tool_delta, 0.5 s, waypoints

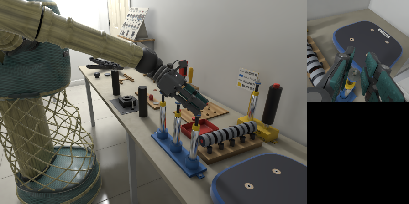R 147 296 626, 76 55 -34, -41 0 -91, 23. Base. Camera 561, 0 42 91, 100 0 0

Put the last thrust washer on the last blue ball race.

R500500500500500500506
